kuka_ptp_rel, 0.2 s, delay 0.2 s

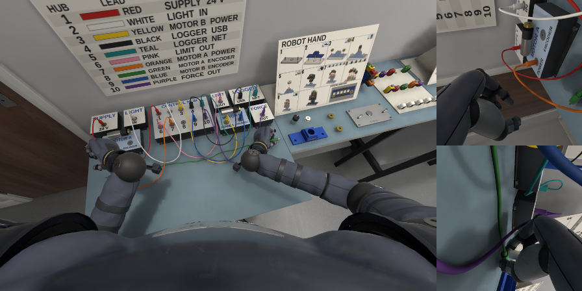R joints 23 30 -71 99 -32 -91 37, 472 -228 11, 22 -79 -57, 97 25 3, 2, tips 14 35 124, 16 57 126, 6 45 63, -10 42 56, -22 42 51. L joints -19 19 -13 134 -50 -95 5, 324 387 138, -20 79 -58, -96 -27 -3, 9, tips 15 -29 124, 15 -64 125, 6 -43 74, -10 -40 66, -22 -39 60. Torso joints 775. Base. Head 0 63. Camera 112 0 666, 45 0 -89, 0 -100 0

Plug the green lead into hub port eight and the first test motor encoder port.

R: PTP_REL {A1 0.02, A2 -0.06, A3 -0.01, A4 -0.03, A5 -0.02, A6 -0.04, A7 -0.03}
R: GRIP(0.0)
L: PTP_REL {A1 -2.27, A2 0.94, A3 1.98, A4 -2.02, A5 1.23, A6 3.21, A7 2.76}
L: GRIP(9.2)
